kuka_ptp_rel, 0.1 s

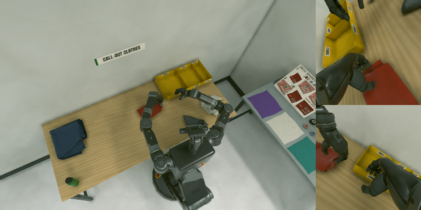R joints 64 58 -55 107 59 -62 44, 551 -240 138, 8 22 -97, 99 9 11, 44, tips 14 18 124, 21 77 125, 4 77 125, -13 77 122, -27 79 109. L joints 89 -3 -95 38 104 -63 -42, 602 -53 53, 0 25 -97, -19 95 24, 49, tips 14 -15 124, 21 -79 125, 4 -79 125, -13 -79 122, -27 -82 109. Torso joints 259. Base. Camera -171 412 1736, 40 -24 -88, -46 -89 4

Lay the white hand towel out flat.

R: GRIP(44.3)
L: PTP_REL {A1 0.61, A2 1.67, A3 0.45, A4 3.30, A5 -0.54, A6 1.42, A7 2.12}
L: GRIP(49.7)
